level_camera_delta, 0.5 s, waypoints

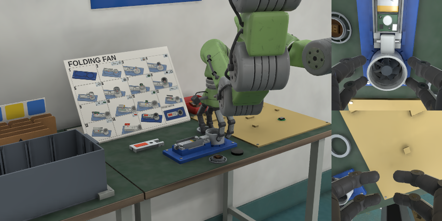R 258 421 1408, 0 100 0, 97 0 22, 17, tips 18 -17 130, 18 17 130, -18 17 130, -18 -17 130. L 144 498 1298, 0 100 0, -54 0 84, 62, tips 19 39 146, 18 -39 147, -18 -39 146, -18 39 146. Base. Camera 1327, -1 31 95, 100 3 0

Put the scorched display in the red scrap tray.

R495502483500495500501i500500500m500501500r500500500 L441440475500500500501t500500501i500500500m500500501 B500500500
